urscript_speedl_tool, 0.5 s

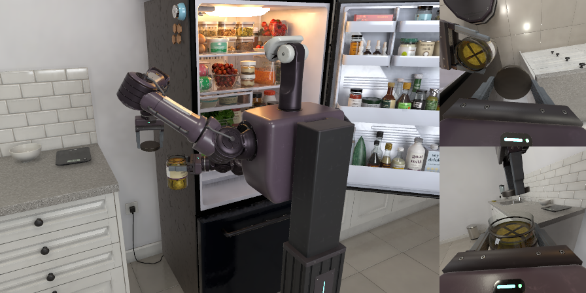R -198 536 1274, -100 0 -4, -4 0 100, 83. L -287 454 1284, -7 99 10, -97 -4 -24, 78. Camera 1572, 0 34 94, 100 0 0

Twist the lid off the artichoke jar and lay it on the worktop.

speedl(in_tool([0.000, 0.000, 0.000, 0.00, 0.00, 0.00]), a=5) # right
rq_move(85) # right
speedl(in_tool([-0.078, 0.253, 0.115, -0.20, -0.36, -0.57]), a=5) # left
rq_move(78) # left
